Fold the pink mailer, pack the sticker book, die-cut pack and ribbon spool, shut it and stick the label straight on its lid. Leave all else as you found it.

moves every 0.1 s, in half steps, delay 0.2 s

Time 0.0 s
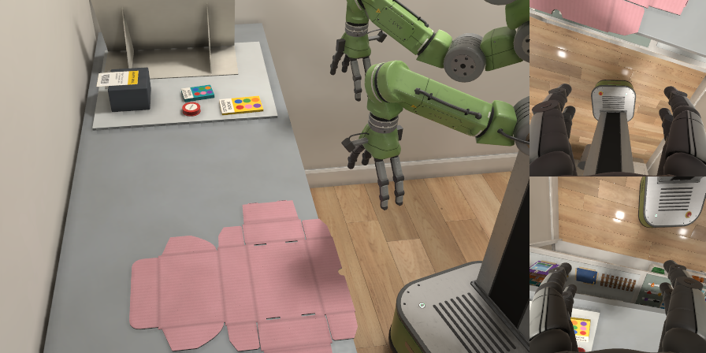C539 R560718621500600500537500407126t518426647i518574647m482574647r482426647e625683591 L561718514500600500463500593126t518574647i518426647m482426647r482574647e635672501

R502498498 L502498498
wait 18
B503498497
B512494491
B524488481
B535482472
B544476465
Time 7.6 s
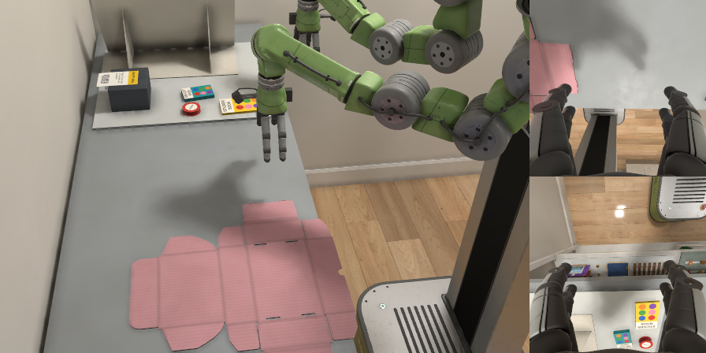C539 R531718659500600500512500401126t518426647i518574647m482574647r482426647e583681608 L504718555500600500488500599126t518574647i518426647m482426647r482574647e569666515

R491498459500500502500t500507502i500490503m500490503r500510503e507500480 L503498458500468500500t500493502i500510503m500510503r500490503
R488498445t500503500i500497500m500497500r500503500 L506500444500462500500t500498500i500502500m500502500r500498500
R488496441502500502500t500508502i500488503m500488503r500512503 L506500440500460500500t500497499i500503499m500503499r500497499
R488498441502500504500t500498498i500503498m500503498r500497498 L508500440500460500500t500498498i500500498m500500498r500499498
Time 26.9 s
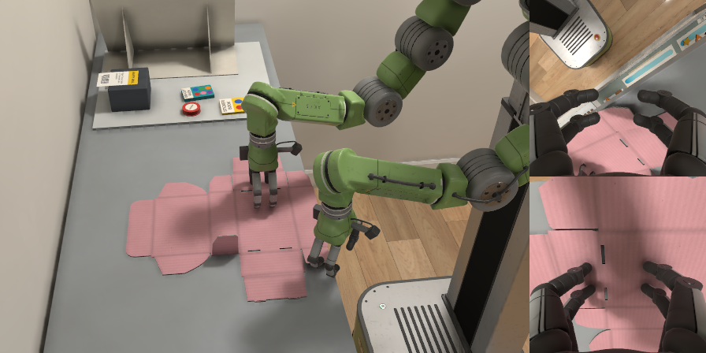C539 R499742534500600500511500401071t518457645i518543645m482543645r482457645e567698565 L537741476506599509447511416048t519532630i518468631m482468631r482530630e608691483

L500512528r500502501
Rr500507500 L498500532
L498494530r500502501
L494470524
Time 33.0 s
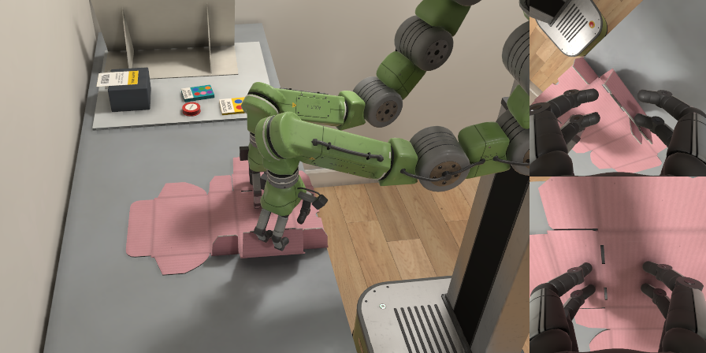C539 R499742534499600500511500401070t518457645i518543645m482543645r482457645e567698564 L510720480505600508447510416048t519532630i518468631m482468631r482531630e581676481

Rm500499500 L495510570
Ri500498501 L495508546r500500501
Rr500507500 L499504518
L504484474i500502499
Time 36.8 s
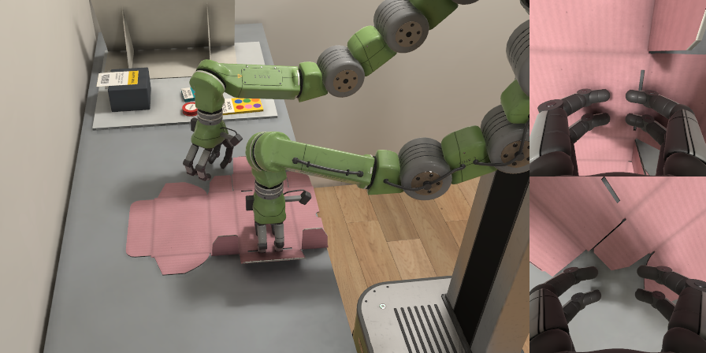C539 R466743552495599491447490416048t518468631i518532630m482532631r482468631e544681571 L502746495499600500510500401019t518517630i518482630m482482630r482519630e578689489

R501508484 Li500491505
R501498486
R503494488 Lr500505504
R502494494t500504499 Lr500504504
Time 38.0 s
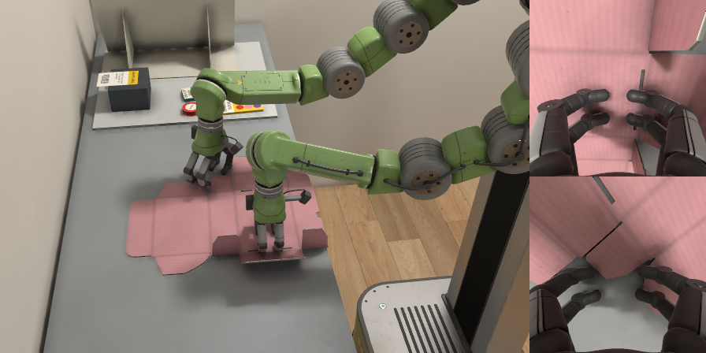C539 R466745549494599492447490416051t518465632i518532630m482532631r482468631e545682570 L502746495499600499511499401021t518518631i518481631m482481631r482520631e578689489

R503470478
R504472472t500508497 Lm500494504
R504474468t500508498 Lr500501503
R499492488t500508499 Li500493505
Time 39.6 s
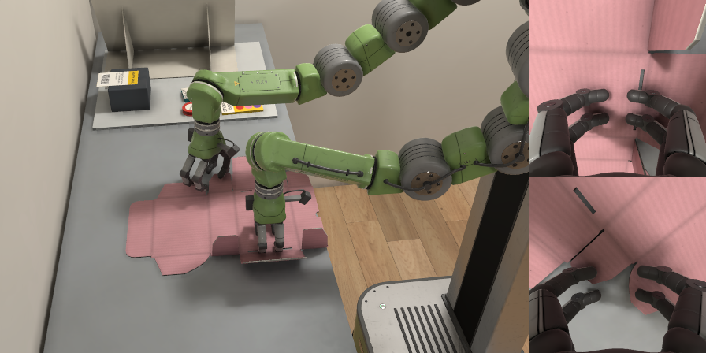C539 R464742544494599492447490416050t518466631i518532630m482532631r482468631e543679567 L502746495499600500511500401022t518519631i518481631m482481631r482519631e578689489

R519496423494462502500
R517522433494462502500 Lt500503502
R514532445494462502500 Li500496504
R511536455494462500500 Lm500498502
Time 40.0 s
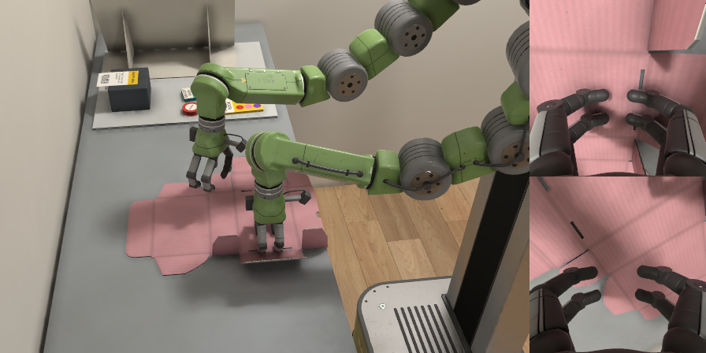C539 R469734529494599487466486407048t518468631i518532630m482532631r482468631e545679562 L502746495499600500511500401022t518519631i518481631m482481631r482519631e578689489

R510538465492462499500
R508530476494470502500 Lr500498501
R505518490
R500488500500490500500
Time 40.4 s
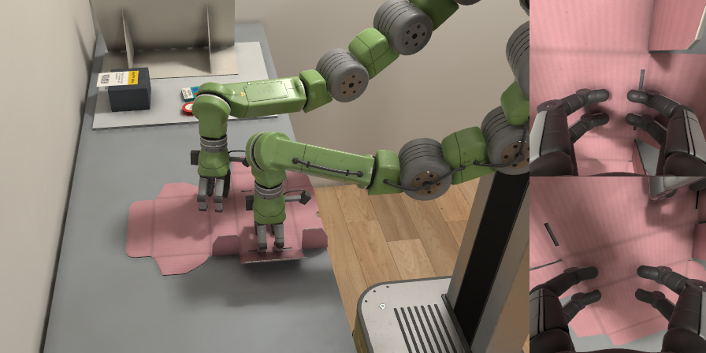C539 R471741519499598481493481402048t518468631i518532630m482532631r482468631e544677558 L502746495499600500511500401022t518519631i518481631m482481631r482519631e578689489

R499450508502480500500 Lt500502503
R517430517504470502500 Lt500502502i500497504m500499502
R552438530504468500500
R586458538504468500500 Lt500501502
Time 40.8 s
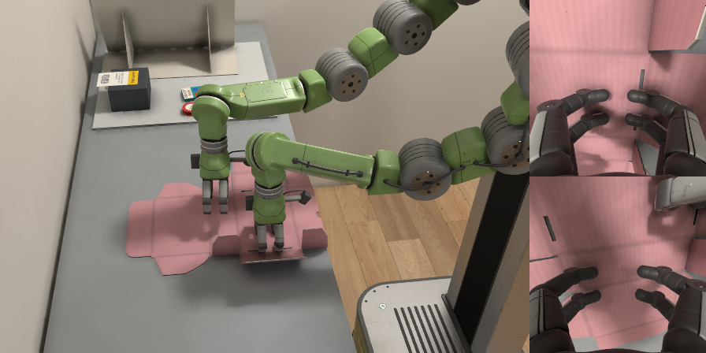C539 R472739519500598481506481402048t518468631i518532630m482532631r482468631e543676558 L502746495499600500510500401022t518519631i518481631m482481631r482518631e578689488

R605482543504466500500
R590498532504474498500e563560520 Lr500500501
R547504515e530530508
Re504506500 Lm500499502
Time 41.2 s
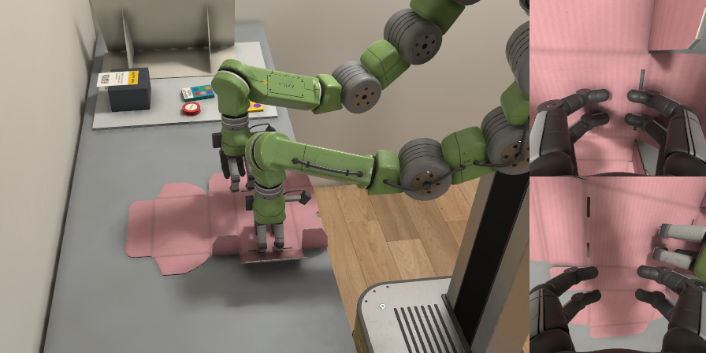C539 R487729526502599484529484406048t518468631i518532630m482532631r482468631e555689563 L502746495499600500510500401022t518519631i518481631m482481631r482518631e578689488

Lt500500502
R500502500 Lt500500501
Lm500500502
R500500500 Li500498504
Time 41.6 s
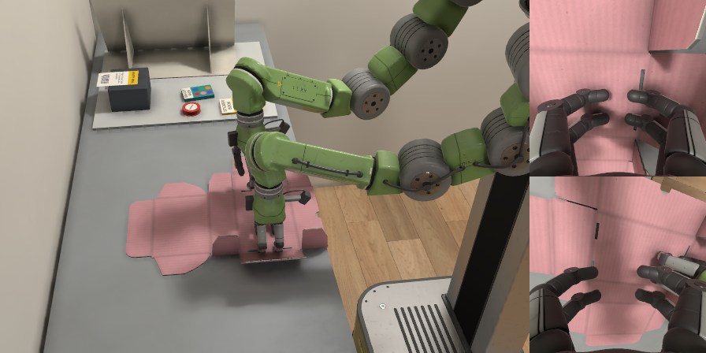C539 R493729528504599485534484407048t518468631i518532630m482532631r482468631e559692564 L502746495499600500510500401022t518519631i518481631m482481631r482518631e578690489

R516502507500494500500 Lt500499501
R545504521502486500500 Lr500501501
R566506533504480500500
R577508545504476500500
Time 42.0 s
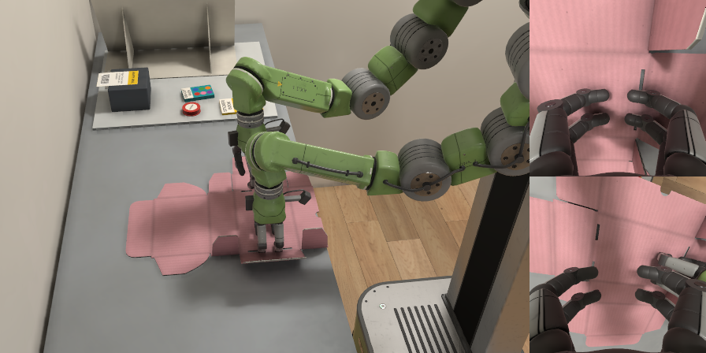C539 R495729529504599485535484408048t518468631i518532630m482532631r482468631e559693564 L502746495499600500510500401022t518519631i518481631m482481631r482518631e578690489

R584514564504470500500
R589518580504468500500 Lt500499501
R589520584504466500500
R577530575504470500500
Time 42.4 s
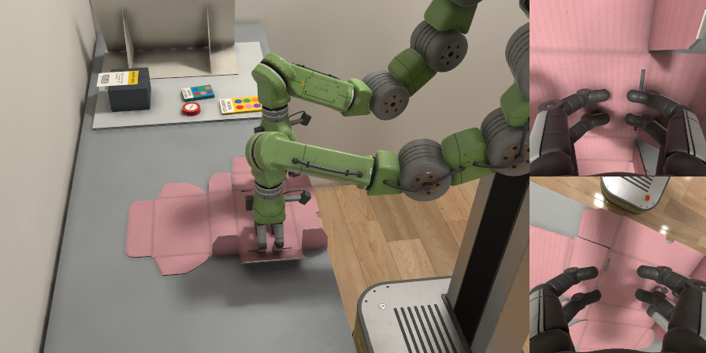C539 R510731539505599488551487415048t518468631i518532630m482532631r482468631e574697571 L502746495499600500510500401021t518519630i518482631m482482631r482518631e578690489

R554544560504478498500
R529550542504488498500
R510548523 Lt500499500
R502540506
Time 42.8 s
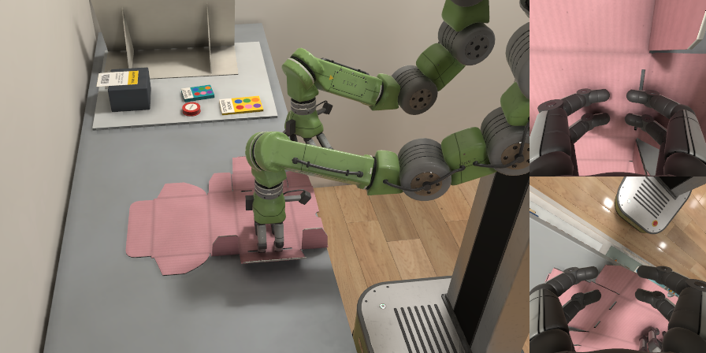C539 R526737554506599491567489427048t518468631i518532630m482532631r482468631e592699579 L502746495499600500510500401021t518518631i518482631m482482631r482518631e578690489

R499530492
R499518484 Lr500500501
R499508480 Li500497504
R501500486
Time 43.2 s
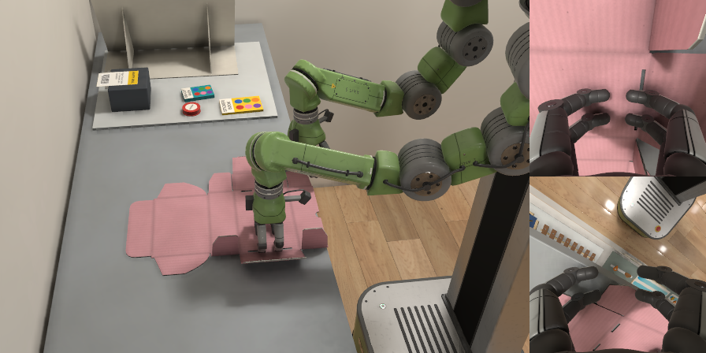C539 R528745557507599492568489428048t518468631i518532630m482532631r482468631e595703580 L502746495499600500510500401020t518517630i518482630m482482631r482518630e578690488

R501492488
R498494496
R498504504r500506499 Li500496504
R498510502 Lm500498502
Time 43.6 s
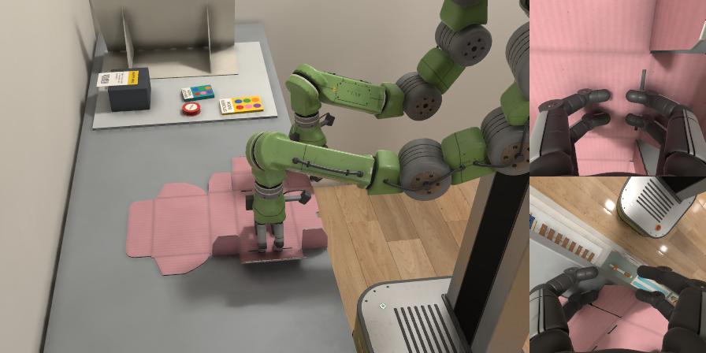C539 R528745555507599492568490427048t518468631i518532630m482532631r482464632e595704579 L502746496499600500510500401019t518517630i518483630m482483631r482519630e578690489

R500506494r500505499 Lt499501501
R501498488r500504499 Li500496504
R501492488r500505499 Lr500499501
R499484490
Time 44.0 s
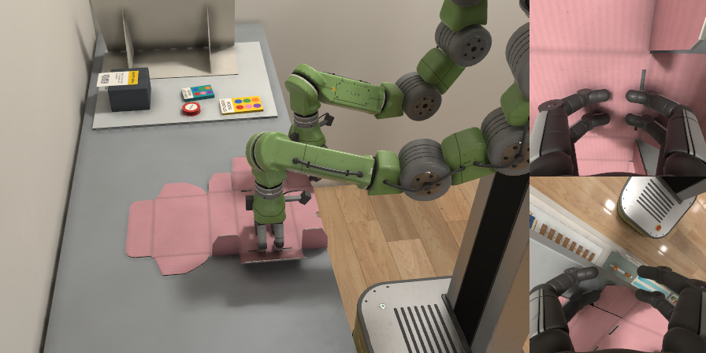C539 R528746556507599492568490427048t518468631i518532630m482532631r482466631e595704580 L502746495499600500510500401019t518517630i518482630m482482630r482519630e578690488

R499476488r500508498
R499470484 Lt500502501i500495504
R499468480r500509498 Lm500498502
R500470476r500510498 Lt501502501m500497502
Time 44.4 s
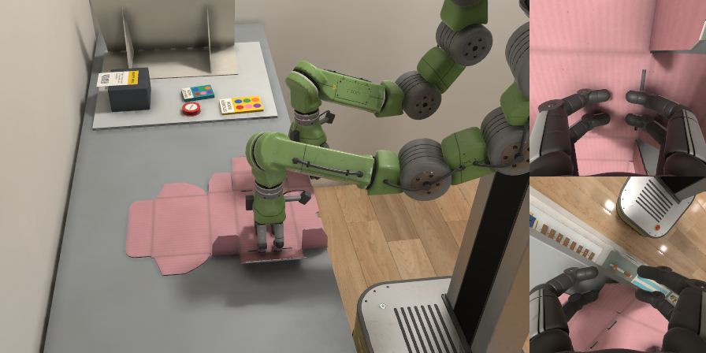C539 R528743555507599493567490427048t518468631i518532630m482532631r482464631e594703579 L502746495499600500510500401019t518517630i518482630m482482630r482519630e578690488

R502472472r500511498
R505490490r500511498
R506522528 Lt500502502i500495505
R509548543r500509499 Li500495505
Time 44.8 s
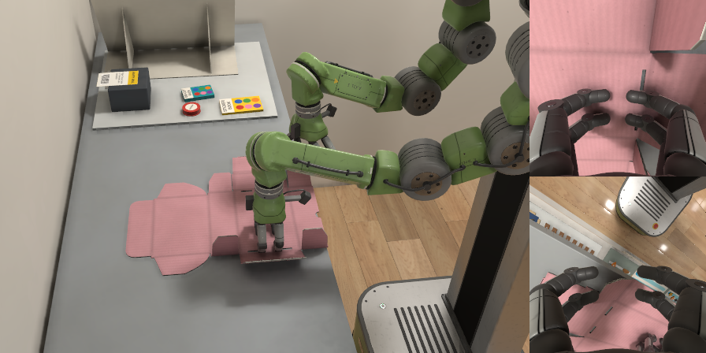C539 R528736552506600493567490427048t518468631i518532630m482532631r482466630e593699578 L502746495499600500510500401020t518518630i518482630m482482630r482518630e578690488

R508554525r500502500
R506542496r500495502 Lr500500502
R504522476r500493502
R502504468 Lm500498503
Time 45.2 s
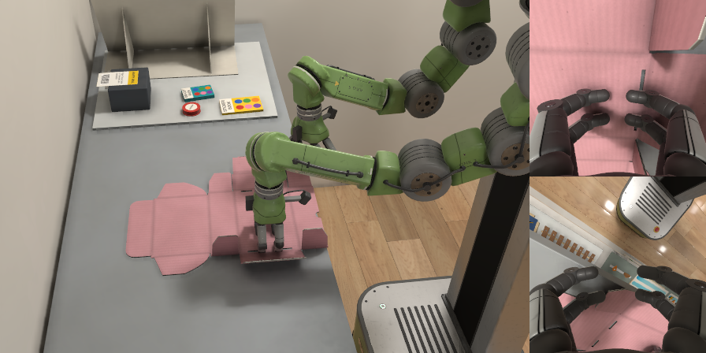C539 R530743557507599492568489428048t518468631i518532630m482532631r482475629e596703580 L502746495499600500510500401020t518518630i518482630m482482630r482518630e578690488

R502498468
R500484474
R495458478 Li500495505
R492440465498502498500
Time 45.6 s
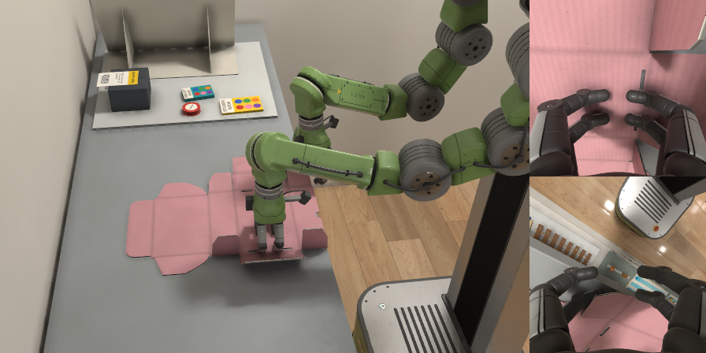C539 R531746552507599493568490428048t518468631i518532630m482532631r482469631e596704579 L502746495499600500510500401020t518518630i518482630m482482630r482518630e578690488

R492440441496504498500 Lt500503502
R495462427496508496500r500500499
R497494430496510496500 Lr500501502
R500520438494510496500r500501499
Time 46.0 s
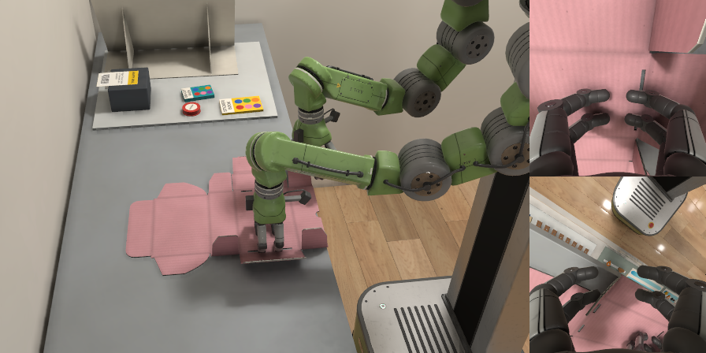C539 R530736544508599491567488427048t518468631i518532630m482532631r482467631e592699577 L502746495499600500510500401020t518518630i518482630m482482630r482518630e578690488

R502532448492510495500
R501536458492510495500
R500538470494508496500
R499530480496506498500r500501500
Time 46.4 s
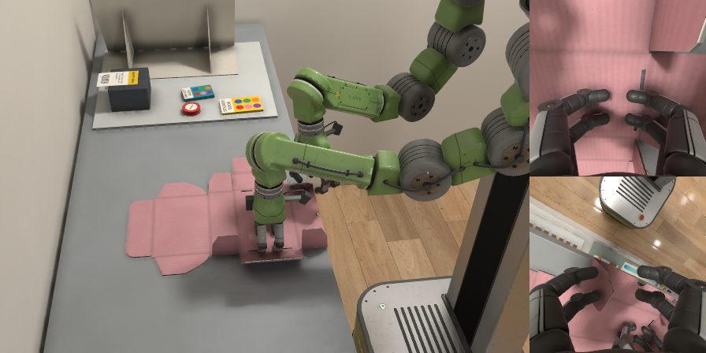C539 R530738531510599487561484423048t518468631i518532630m482532631r482468630e588701573 L502746495499600500510500401020t518518630i518482630m482482631r482518631e578690489

R499516490 Li500495506
R498504496498502500500
R500502500
Rr500500501 Li500494505
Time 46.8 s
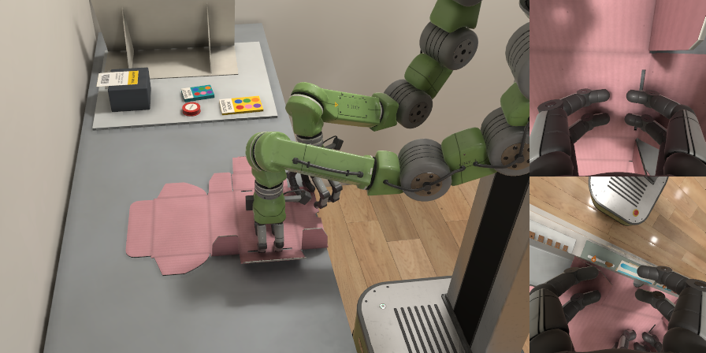C539 R530743527511598484557481420048t518468631i518532630m482532631r482468630e587704572 L502746495499600500510500401020t518518630i518482630m482482631r482518631e578690489

hold
hold
R500478498 Lt500502502
R496452500
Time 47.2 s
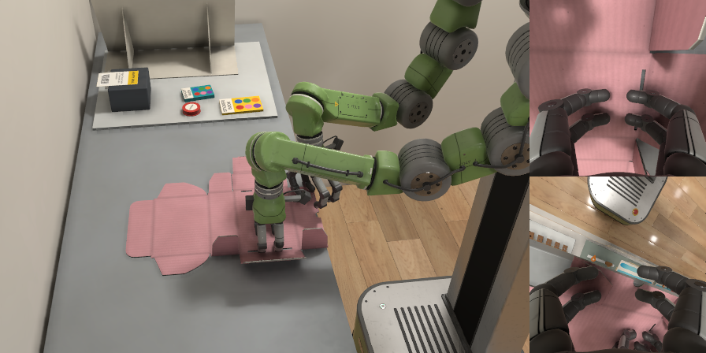C539 R530743527511598484557480420048t518468631i518532630m482532631r482469630e587705572 L502746495499600500510500401020t518518630i518482631m482482631r482518631e578690489

R480428505
R459424513 Lm500497502
R432444525500506500500
R409474536502516500500 Lr500502501
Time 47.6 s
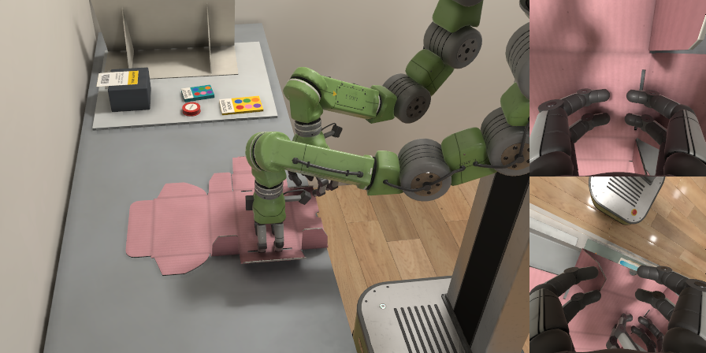C539 R528732527511598483557480420048t518468631i518532630m482532631r482468631e585700571 L502746495499600500510500401020t518518630i518482631m482482631r482518631e578690489

R397490539504536500500 Li500494505
R395494539506552500500
R395494539506560500500 Lr500502502
R397496537506560502500
